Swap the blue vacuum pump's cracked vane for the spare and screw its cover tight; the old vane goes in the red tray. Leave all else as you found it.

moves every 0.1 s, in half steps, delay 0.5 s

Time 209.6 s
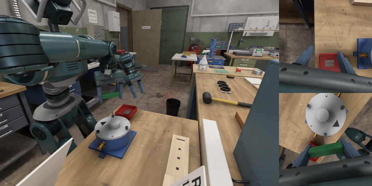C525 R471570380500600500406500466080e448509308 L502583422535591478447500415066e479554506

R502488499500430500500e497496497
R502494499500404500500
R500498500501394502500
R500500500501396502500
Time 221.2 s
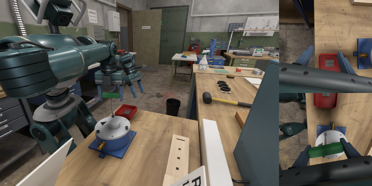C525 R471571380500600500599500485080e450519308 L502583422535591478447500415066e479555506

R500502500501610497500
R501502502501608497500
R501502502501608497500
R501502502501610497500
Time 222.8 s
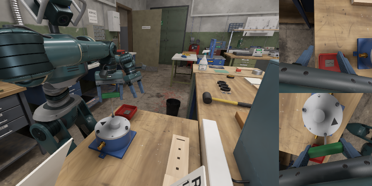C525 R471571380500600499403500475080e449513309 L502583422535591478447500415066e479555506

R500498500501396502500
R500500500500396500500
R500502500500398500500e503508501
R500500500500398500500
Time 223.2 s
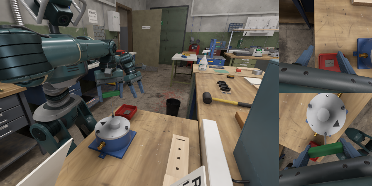C525 R471569380500600500414500449080e449512308 L502583422535591478447500415066e479555506

R500500500500398500500
R500500500500398500500
R503500501500398500500e501502502
R501500502500398500500
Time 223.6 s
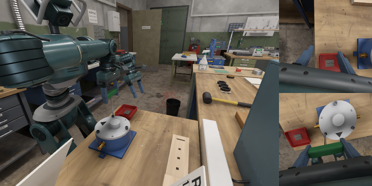C525 R471569380500600500475500403080e449515308 L502582422535591478447500415066e480555506

R500498500500398500500
R500500500500396500500
R500500500500396500500
R500500500498398501500
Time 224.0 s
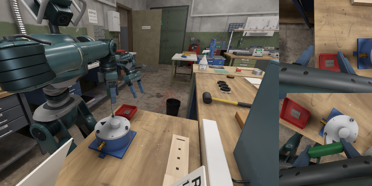C525 R471569380500600500549500413080e449517308 L502583422535591478447500415066e479555506

R500500500498398501500e503504503
R501500502501398502500
R498500501501398502500
R498500501500398500500
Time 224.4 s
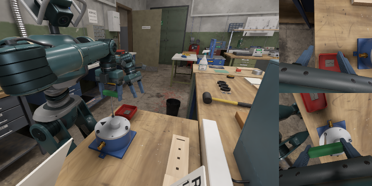C525 R471569380500600500596500472080e450519308 L502582422535591478447500415066e480555506

R500500500500398500500e500502500
R500500500500398500500
R500498500500396500500
R500498500498396501500
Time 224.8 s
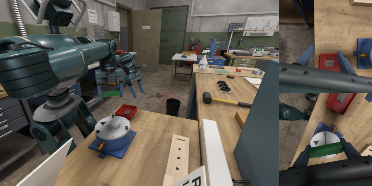C525 R471569380500600500589500546080e450520308 L502582422535591478447500415066e479555506

R500500500498398501500
R500500500500398500500
R497502499500402500500e498506496
R497510499500424500500
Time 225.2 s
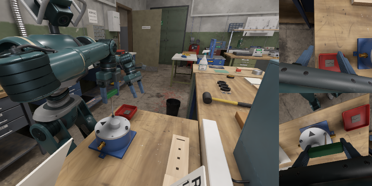C525 R471569380500600500532500595080e450522308 L502583422535591478447500415066e480555506

R500516500500450500500
R500512500500474500500
R500504500500492500500
R500502500
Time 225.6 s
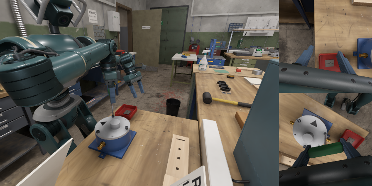C525 R471569380500600500456500590080e451524309 L502583422535591478447500415066e480555506

hold
R500502500500508500500
R501502502500544500500
R501502502500584500500
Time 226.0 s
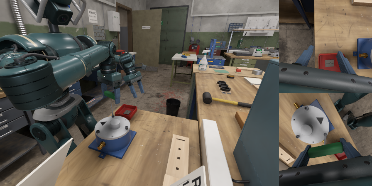C525 R471571380500600500424500565080e451526308 L502583422535591478447500415066e479554506

R501502502500604500500
R500502500502608499500
R500502500502608499500e497492497
R500502500502608499500
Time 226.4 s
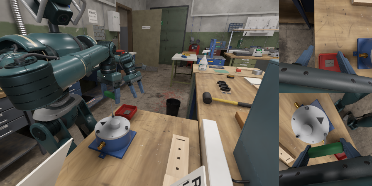C525 R471571380500600500425500566080e451526308 L502583422535591478447500415066e479554506

R501502502502606499500
R501502502502606499500
R501502502502606499500
R500502500502606499500e497492497
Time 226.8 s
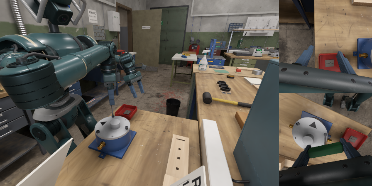C525 R471571380500600499484501599080e451526309 L502583422535591478447500415066e479554506

R500502500502606499500
R501502502502606499500
R501502502502606499500
R501502502502606499500
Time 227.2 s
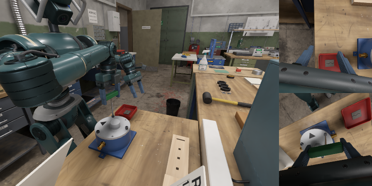C525 R471571380500600499559500581080e451524309 L502583422535591478447500415066e479554506

R501502502502606499500e497490497
R501502502502606499500
R500502500502606499500
R500502500501606497500
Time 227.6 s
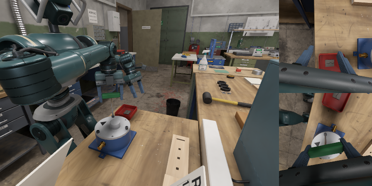C525 R471571380500600499599500516080e451523308 L502583422535591478447500415066e479554506

R501502502501606497500
R501502502501606497500
R501502502502608499500
R501502502501608497500e498492496
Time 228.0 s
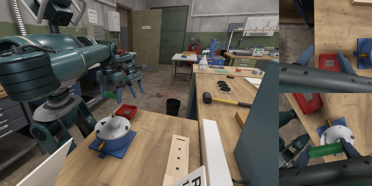C525 R471571380499600499581500441080e450521308 L502583422535591478447500415066e479555506

R501502502501606497500
R501502502501600497500
R501502502502564499500
R501502502500526500500
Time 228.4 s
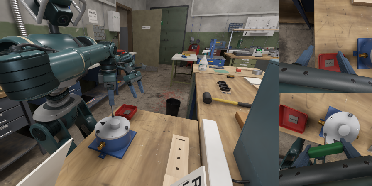C525 R471571380499600499515499401080e450521308 L502582422535591478447500415066e479555506

hold
R501502502499506498500
hold
R501502502499508498500
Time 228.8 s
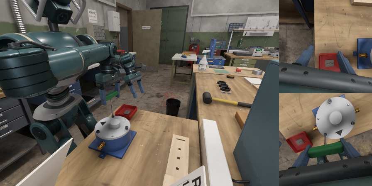C525 R471571380499600500443500418080e450520308 L502583422535591478447500415066e479554506

R501502502499526498500e499494498
R500502500499544498500
R500502500499548498500
R500502500499546498500
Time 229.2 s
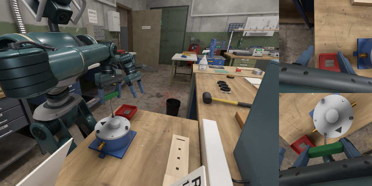C525 R471571380499600500436499424080e450520308 L502583422535591478447500415066e479554506

R500502500499540498500
R501502502499532498500
R500502500499522498500
hold
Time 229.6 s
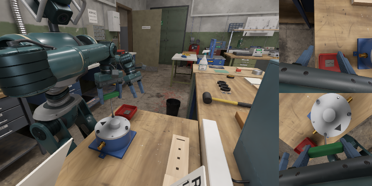C525 R471571380499600500423500437080e450519308 L502583422535591478447500415066e479554506

hold
R501502502499498498500
R500500500499490498500
R500492500499488498500
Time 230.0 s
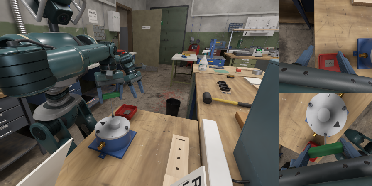C525 R471571380499600500411500454080e450519308 L502582422535591478447500415066e479554506

R500482500499482498500
R500476500500450500500
R502480499500416500500e499490503
R504482498498400501500
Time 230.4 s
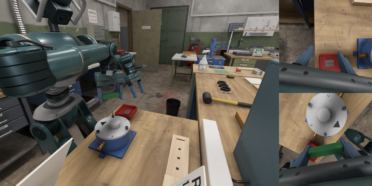C525 R471571380499600500412500453080e450519308 L502582422535591478447500415066e479554506

R502482499498396501500
R502482499500396500500
R503486497501398502500
R509488490501398502500
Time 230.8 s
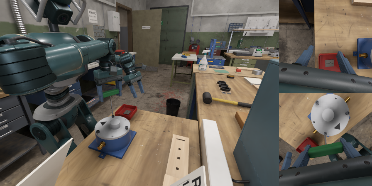C525 R471568380500600500429500430080e450518308 L502583422535591478447500415066e479554506

R516492482500396500500
R519492479500396500500e489502490
R518494477498396501500
R520492476498396501500
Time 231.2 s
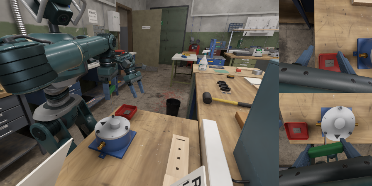C525 R471564379500600500498500400080e450517308 L502582422535591478447500415066e479554506

R521494478500396500500
R519496479500396500500
R519498479500396500500
R519500479500396500500
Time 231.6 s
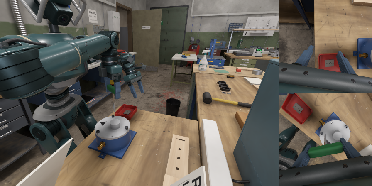C525 R475562375500600500568500427080e448519307 L502583422535591478447500415066e479554506

R519500479498396501500e492502492
R519500479498396501500
R519500479498398501500
R514500481501396502500
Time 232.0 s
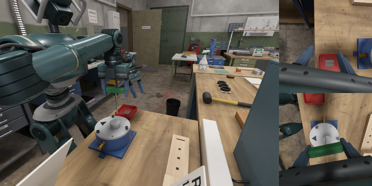C525 R479561370500600500600500496080e447521305 L502582422535591478447500415066e479554506

R510498487501396502500
R509500490500396500500
R509500492498396501500e497490497
R509500490498396501500e493482494
